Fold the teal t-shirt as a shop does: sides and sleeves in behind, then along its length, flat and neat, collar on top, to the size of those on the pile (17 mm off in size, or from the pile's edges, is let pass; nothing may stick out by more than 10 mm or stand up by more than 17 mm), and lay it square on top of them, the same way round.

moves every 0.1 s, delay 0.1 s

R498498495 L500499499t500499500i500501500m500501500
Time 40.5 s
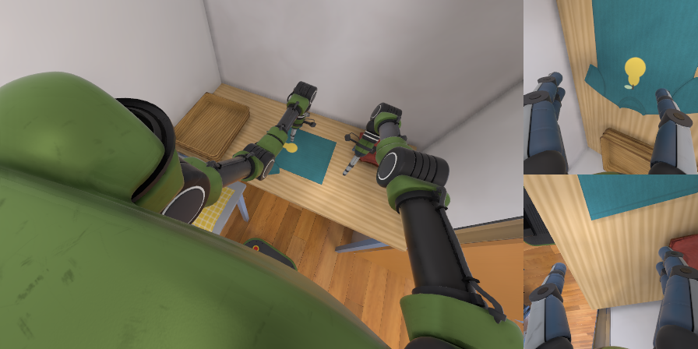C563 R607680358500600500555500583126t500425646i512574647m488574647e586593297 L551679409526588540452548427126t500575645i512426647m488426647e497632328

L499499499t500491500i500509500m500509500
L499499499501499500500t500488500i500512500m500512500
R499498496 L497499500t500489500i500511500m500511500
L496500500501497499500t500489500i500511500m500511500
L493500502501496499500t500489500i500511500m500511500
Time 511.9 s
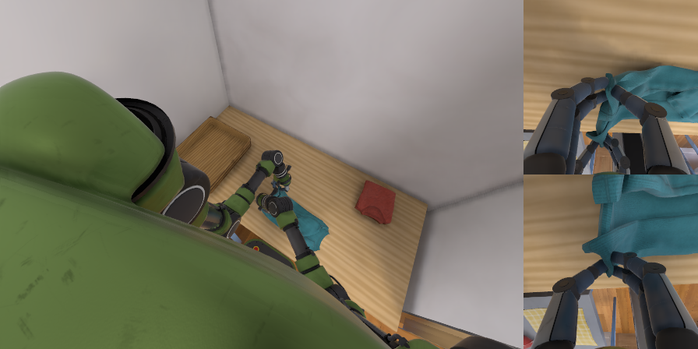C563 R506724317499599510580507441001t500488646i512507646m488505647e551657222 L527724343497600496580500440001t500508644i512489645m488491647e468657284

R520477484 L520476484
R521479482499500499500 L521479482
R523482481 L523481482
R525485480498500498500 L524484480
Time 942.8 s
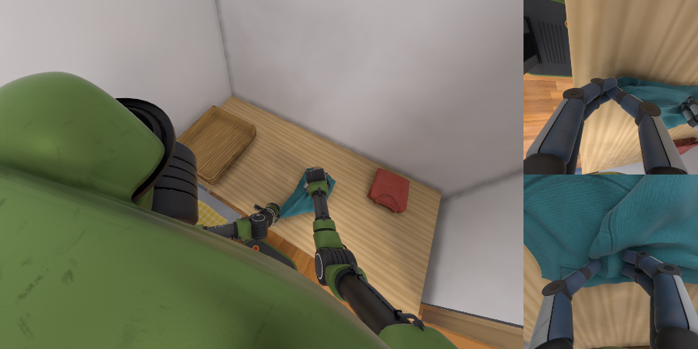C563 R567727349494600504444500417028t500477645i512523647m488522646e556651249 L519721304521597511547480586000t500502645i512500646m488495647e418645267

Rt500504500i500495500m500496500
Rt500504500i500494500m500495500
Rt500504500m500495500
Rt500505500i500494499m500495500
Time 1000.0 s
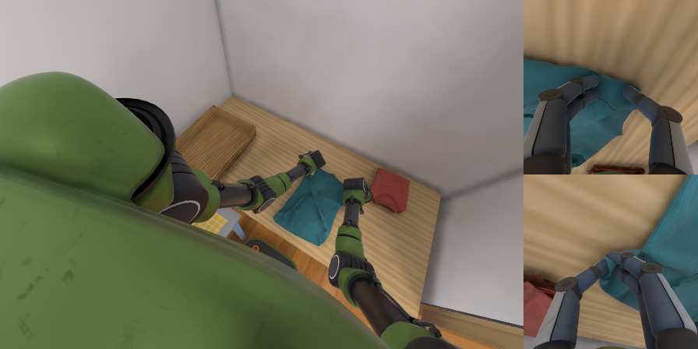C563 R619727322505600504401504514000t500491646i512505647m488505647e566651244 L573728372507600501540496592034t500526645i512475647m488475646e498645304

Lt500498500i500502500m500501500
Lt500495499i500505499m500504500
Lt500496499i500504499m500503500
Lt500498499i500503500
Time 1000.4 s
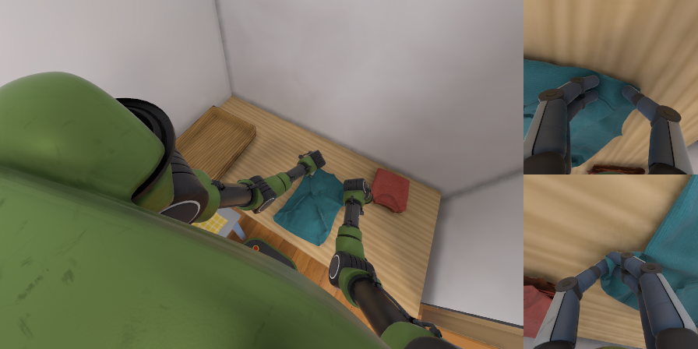C563 R619727321506600504401505516000t500491646i512505646m488505647e566651244 L573728372507600501540496592032t500524645i512476646m488476646e498645304

hold
Lt500501501
Li500501501m500500501
Lt500501501
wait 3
R501500499t500523487i500484491m500480489 L499501499501500500500
R502499499500500501500t500510494i500496496m500493495 Lt500502500i500499500m500498500
R503499499t500490499i500514500m500513499 L499500499501501500500t500505500i500495500m500495500
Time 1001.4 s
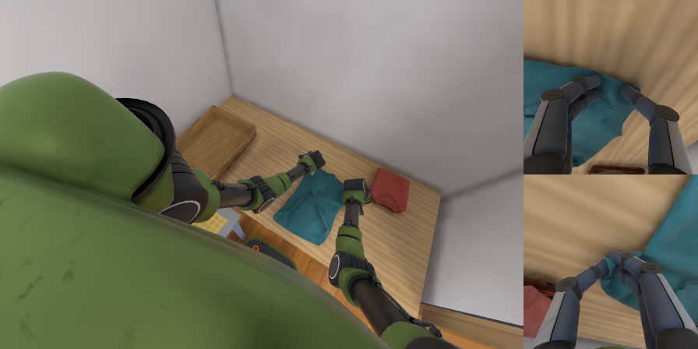C563 R619727321506600504401505516000t500491646i512505646m488505647e566651244 L573728372507600501540496592029t500523645i512478646m488478647e498645304

R503498499t500479500i500522500m500523499 Lt500506500i500494500m500494500
R503498499t500477501i500523501m500524500 L499498499t500505500i500494501m500494500
R502496500t500485501 L498496498i500494501m500494500
R502496500t500495500i500507500m500506500 L498493498i500495501
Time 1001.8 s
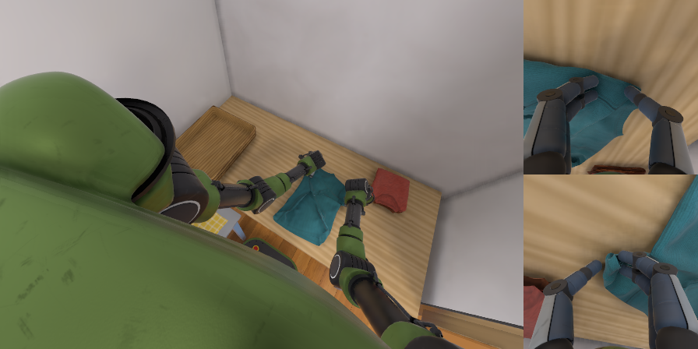C563 R620727321504600503401504515031t500475645i512523646m488523646e567651244 L573728372507600502541495591038t500529645i512474646m488473646e497645303

R502495500i500502500 L499492498i500496500m500498500
R503494499 L500489499i500498500m500501500
R503492499 L500488500i500501500
R503491499 L499487500
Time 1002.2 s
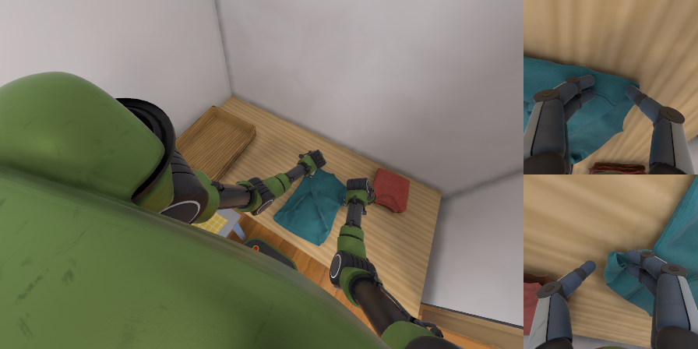C563 R621725321505600504401504516043t500470645i512529647m488529646e567651244 L573725371507600502541495591044t500530645i512469647m488470646e496646303

R502489499 L499486499
R502487499 L499486499
R502484499 L499485499
R502483499 L499485499
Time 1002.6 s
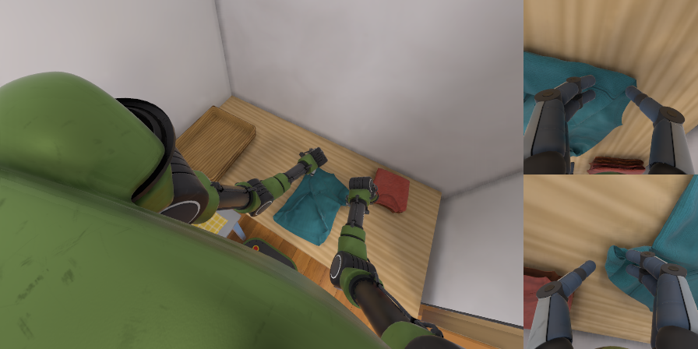C563 R623722321505600504401504516042t500470645i512529647m488529646e567651244 L573721371507600502541495591042t500530645i512471647m488471646e495647302

R502483500 L499485499
R501488499 L499490499
R500493498 L498494498
R497496496 L496497496
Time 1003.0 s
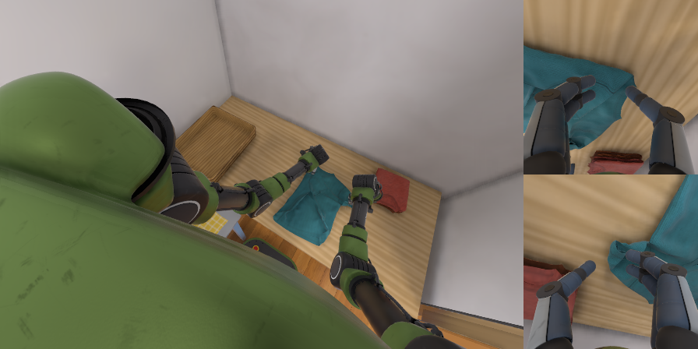C563 R623716321505600504401504516042t500470645i512529647m488529646e567651243 L573716371507600502541495591042t500530645i512471647m488471646e494647301

R495496494500499500500 L494496493500499500500
R493494491500498500500 L490495489
R491492488500497500500 L486493485500498500500
R488491485500497500500 L483491481
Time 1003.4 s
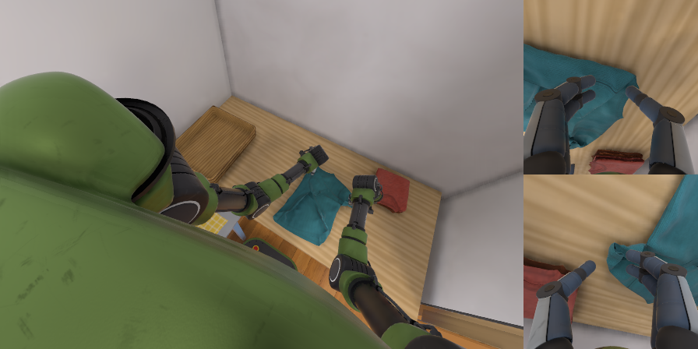C563 R622715319504600504401504515042t500470645i512529647m488529646e566652241 L571715369507600502540495591042t500530645i512471647m488471646e492649299

R486490483500496500500 L480490478500498500500
R485489481500496500500 L479489476500498500500
R485488480500496500500 L478489475501498501500
R485488479500496500500 L478489474501498501500
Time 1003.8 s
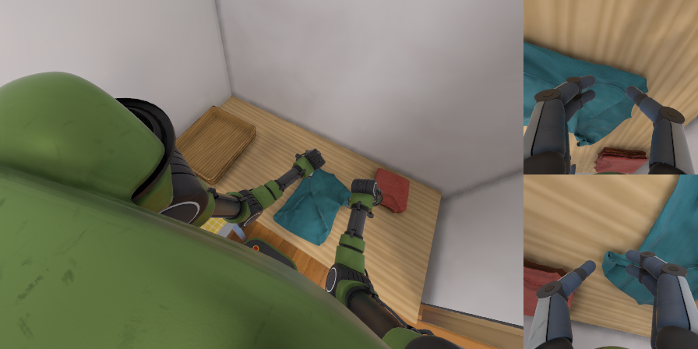C563 R618712314504600504401504510042t500470645i512529647m488529646e563654234 L565712363507600502538495592042t500530645i512471647m488471646e485652293

R484488479500496500500 L477489474500498501500
R484488479499496500500 L477489474500498501500
R484488479500496500500 L477489474500498501500
R484488479500495500500 L477490474500498501500
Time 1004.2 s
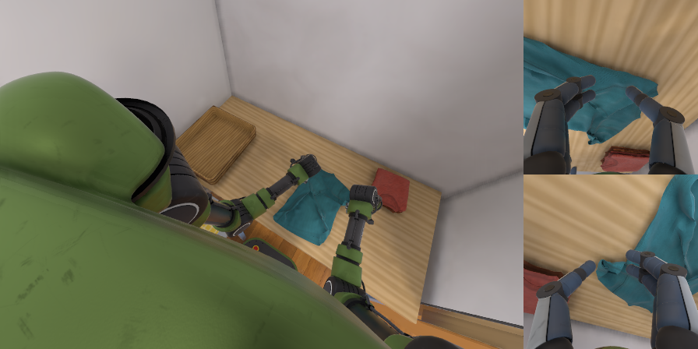C563 R613708307504600504400504505042t500470645i512529647m488529646e559656226 L557708354507600503536495593042t500530645i512471647m488471646e477655286

R483489479500495500500 L477490474500497500500
R482491479500495500500 L477491474500497500500
R482493478500496500500 L477492474500497500500
R481494478500496500500 L477495474500497501500
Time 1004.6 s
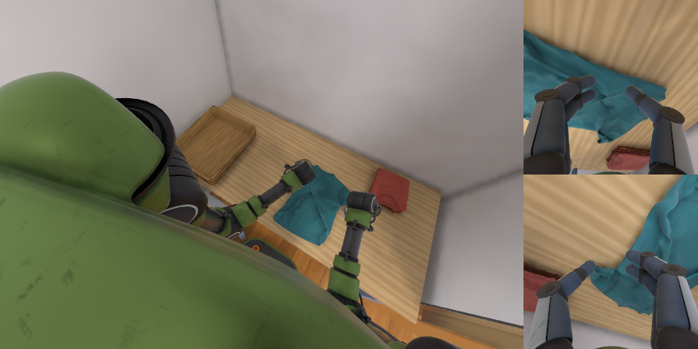C563 R606704299504600504400504499042t500470645i512529647m488529646e554657215 L548704344506600504533494594042t500530645i512471647m488471646e466657278

R480495478500496500500 L476497474500496501500
R479497478500495500500 L476498473500496500500
R479499477500495500500 L475499474500495500500
R478499477500495500500 L475499474499495500500
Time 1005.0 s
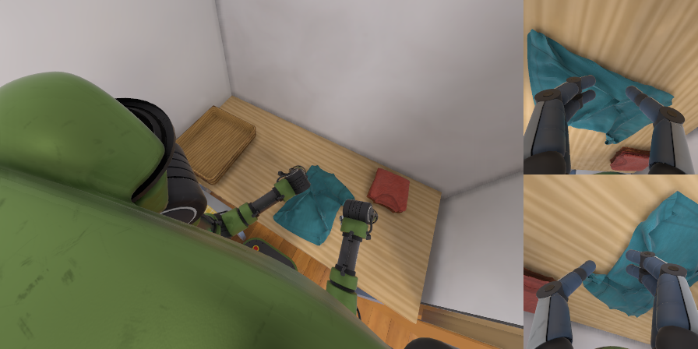C563 R601702292504600505400505494042t500470645i512529647m488529646e552657208 L541703337506600505529494596042t500530645i512471647m488471646e459657274

R478499477500496500500 L475500474499495500500
R478499477499496501500 L476500473500496500500
R478500477499496501500 L476500473500496500500
R479500478500496500500 L476500474500496501500
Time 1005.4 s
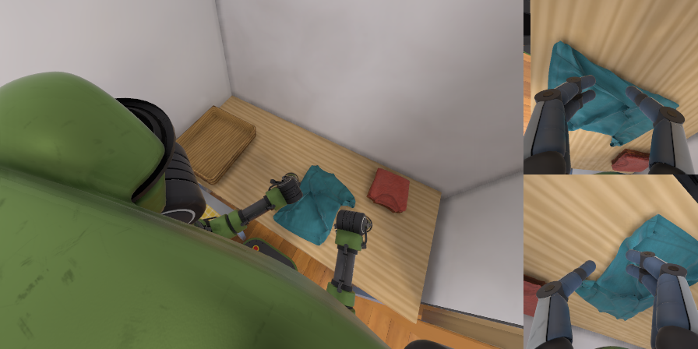C563 R592702284504600505401504488042t500470645i512529647m488529646e549655196 L532703327506600505523494597042t500530645i512471647m488471646e446655268

R479500479500496500500 L477500475500496500500
R482500481500496500500 L479500478500496500500
R484500483500496500500 L482500481500497500500
R488499487 L486500485499497500500
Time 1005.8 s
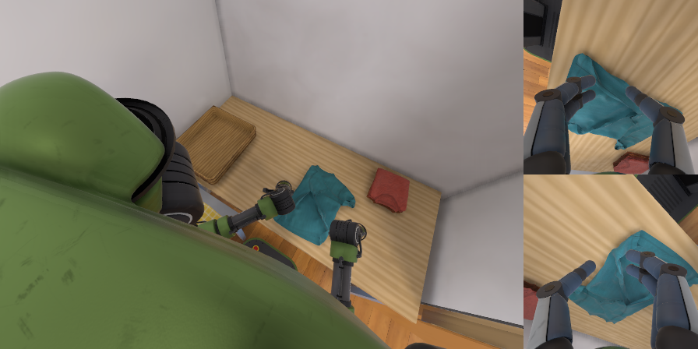C563 R586702278504600505401504484042t500470645i512529647m488529646e549653188 L525703319505600505518494598042t500530645i512471647m488471646e439654266

R491500490 L490500489
R494500494500499501500 L494500493
R496500496 L497500496
L498500498
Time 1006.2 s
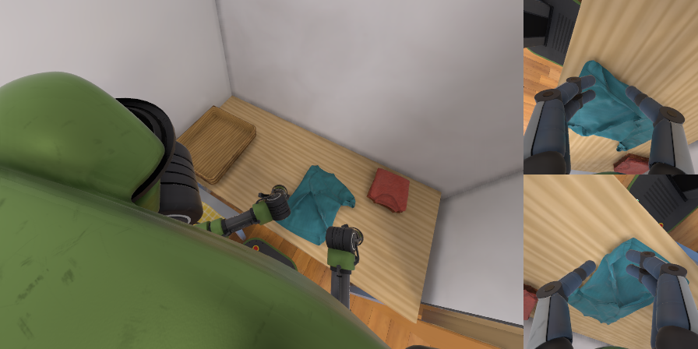C563 R583702274504600505402505482042t500470645i512529647m488529646e549651183 L521703315505600505516495599042t500530645i512471647m488471646e434652266

hold
hold
hold
B502496500
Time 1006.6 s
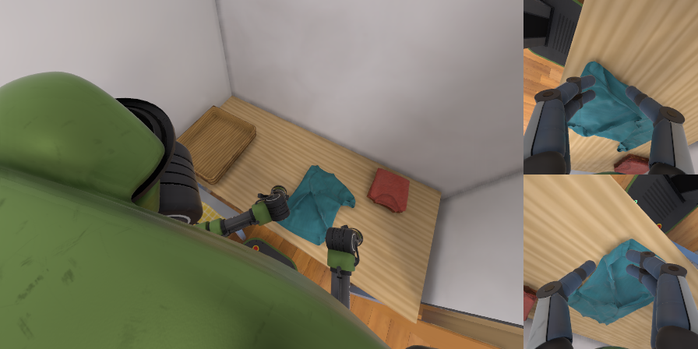C563 R582702274503600505402504481042t500470645i512529647m488529646e549651183 L520703315505600504516495599042t500530645i512471647m488471646e434652266

B509486500
B516475500
B519470500
B516475500
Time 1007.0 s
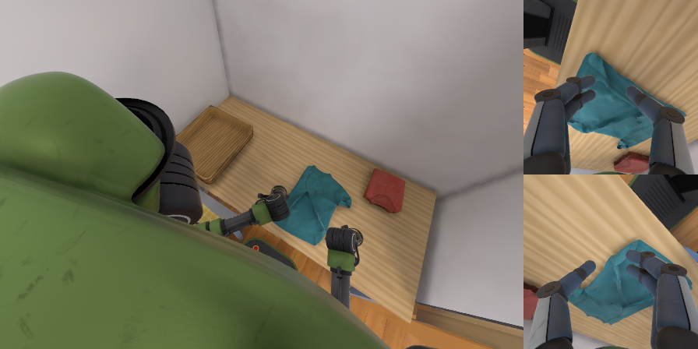C563 R584702273504600505402505481042t500470645i512529647m488529646e550651183 L522703314506600504516495599042t500530645i512471647m488471646e435652266

B508487500
hold
hold
hold
